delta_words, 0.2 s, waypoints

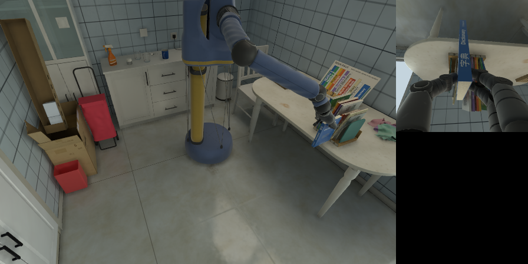R 818 789 1034, 58 72 37, -47 -7 88, 14, tips 0 -19 176, 15 18 177, -15 18 179. Base. Camera 1754, 1 64 77, 100 -1 0

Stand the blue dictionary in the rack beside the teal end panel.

R right 58 up 1 near 39 tipaway 1 ccw 13 close 14t500520491i500484494m500482492 B500500500
